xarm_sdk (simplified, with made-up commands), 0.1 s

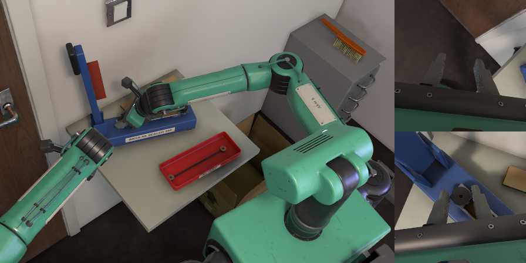R 681 100 91, 46 36 -81, 64 -77 2, 36. L 511 344 178, 30 29 -91, 69 -72 -1, 46. Base. Camera -93 466 1216, 45 -40 -80, -53 -84 12
right.set_servo_cartesian([681.0, 99.9, 91.5, 178.9, -35.7, 40.4])
right.set_gripper_position(275)
left.set_servo_cartesian([510.9, 344.2, 177.7, -179.7, -24.8, 43.9])
left.set_gripper_position(354)
base.move(0.0, 0.0, 0.0)

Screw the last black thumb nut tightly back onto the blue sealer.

right.set_servo_cartesian([681.7, 100.2, 92.5, 178.9, -35.6, 59.9])
left.set_servo_cartesian([510.5, 344.6, 177.4, -179.7, -24.8, 43.9])
base.move(0.0, -0.1, 0.0)
